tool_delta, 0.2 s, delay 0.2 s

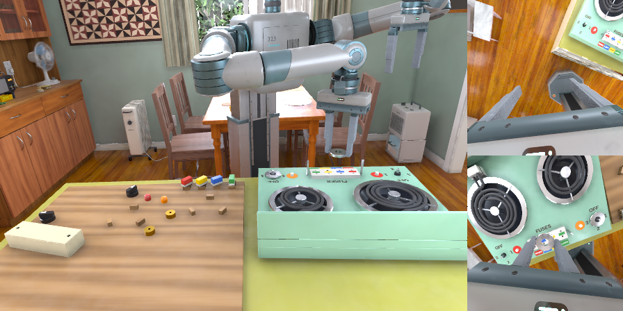R 280 353 810, 0 100 1, -82 -1 58, 48. L 574 178 1095, 0 100 0, -89 0 -46, 128. Base. Camera 507, -2 40 92, 100 5 0

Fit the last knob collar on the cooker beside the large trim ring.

R432407505501500499490 L500500500 B500500500
